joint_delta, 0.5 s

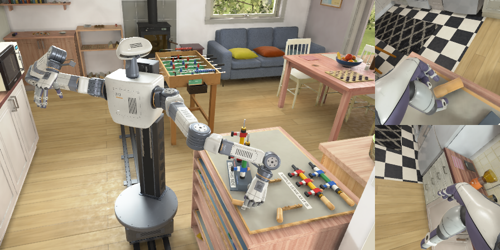R joints 116 73 -63 133 -81 104 -119, 360 -270 355, 0 0 -100, 100 0 0, 96, tips 15 -12 123, 21 106 124, 4 106 125, -13 107 122, -28 104 102. L joints 83 40 102 55 -64 -98 -90, 377 701 40, -17 -29 -94, -99 2 17, 26, tips 15 -18 124, 15 -75 125, 6 -43 74, -10 -40 66, -22 -39 59. Torso joints 643. Base. Camera 1312 746 932, -82 -28 -49, -33 94 2

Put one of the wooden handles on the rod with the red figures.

L490496508507505503492490t500491500i500508500m500500500r500500500l500501500 B500500500
